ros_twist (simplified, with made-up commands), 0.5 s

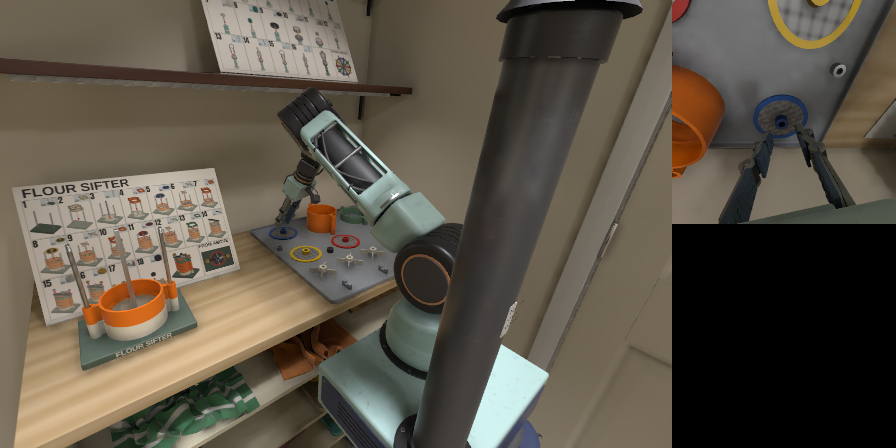R 722 -140 58, 41 16 -90, -37 93 0, 40. Base. Camera -167 374 499, 70 -59 -40, -63 -78 6

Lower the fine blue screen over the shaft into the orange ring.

twist: {linear: {x: -0.001, y: 0.000, z: -0.045}, angular: {x: 0.00, y: 0.00, z: 0.00}}
gripper: {position: 0.040}
cmd_vel: {linear: {x: 0.000, y: 0.000}, angular: {z: 0.000}}
